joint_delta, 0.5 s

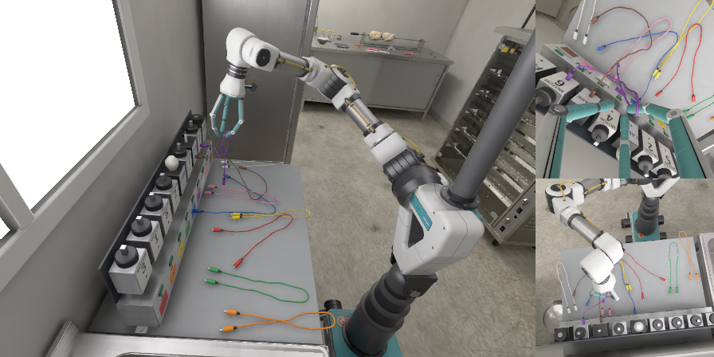R joints 133 46 -102 86 109 -96 -61, 665 -307 317, 21 5 -98, -18 98 2, 19, tips 0 -26 199, 9 5 199, -9 5 200. Torso joints 274. Base. Camera 533 520 781, -4 -79 -61, -100 -2 9

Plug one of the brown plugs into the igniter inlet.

R500500500500500500500501t500500499i500500500m500500500
